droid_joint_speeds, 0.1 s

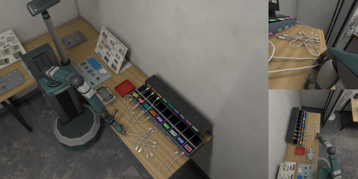R joints -18 65 91 -20 41, 674 239 0, 11 45 -89, 97 -23 0, 12, tips 18 29 106, 17 68 108, 6 44 77. Torso joints 711. Base. Camera 1367 -138 1703, -46 34 -82, 63 78 -3

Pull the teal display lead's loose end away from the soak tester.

[-0.03, -0.02, 0.03, 0.00, -0.01, 0.89, 0.000, 0.000, 0.000, 0.000, 0.000, 0.000, 0.000, 0.000, 0.000, 0.000, 0.000, 0.000, 0.00]
